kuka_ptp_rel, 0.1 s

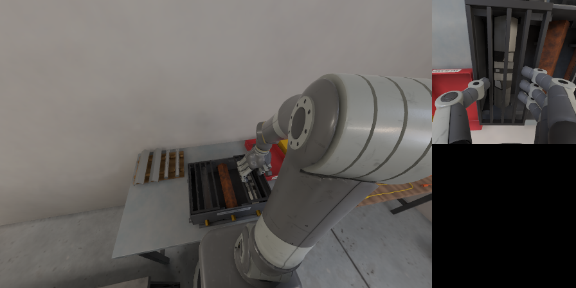R joints 16 2 -5 135 -10 51 -127, 389 -114 151, 0 4 -100, 0 100 4, 61, tips 0 -41 174, 30 43 178, 0 43 178, -30 43 178. Torso joints 743. Base. Camera 20 142 789, 68 -12 -72, -18 -98 0

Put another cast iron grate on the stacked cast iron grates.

PTP_REL {A1 -0.66, A2 -0.85, A3 0.64, A4 -0.09, A5 -0.44, A6 1.08, A7 1.10}
GRIP(46.0)
